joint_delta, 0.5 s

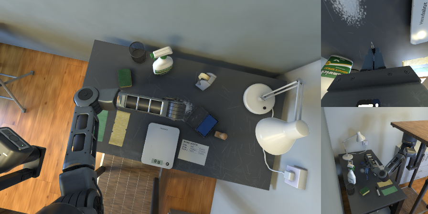R joints -27 62 97 117 128 112 16, 707 -174 63, 15 26 -96, -97 24 -8, 8. Torso joints 448. Camera 616 -177 1000, 8 1 -100, 21 -98 0

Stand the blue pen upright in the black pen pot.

R327475424607482429489498
